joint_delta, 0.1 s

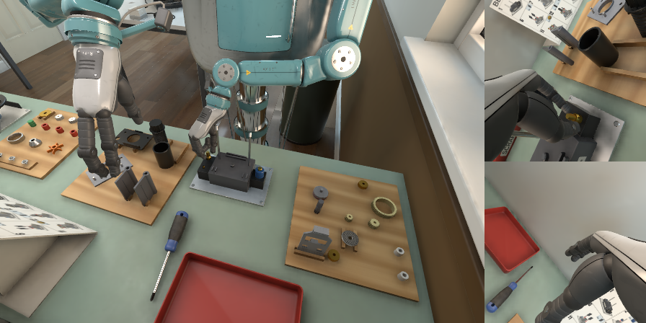R joints 61 42 -57 107 40 -84 53, 531 -199 305, 0 0 -100, 100 0 0, 96, tips 15 -12 123, 21 106 124, 4 106 125. L joints 33 -1 -85 87 -3 -71 49, 322 -121 71, 9 12 -99, -78 62 0, 8, tips 15 -31 124, 15 -63 125, 7 -43 72. Torso joints 429. Base. Camera 801 0 567, -67 -3 -74, -5 100 1

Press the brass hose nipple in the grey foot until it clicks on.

L500500500502501498499499t501499500i500500500m499500502 B500500500
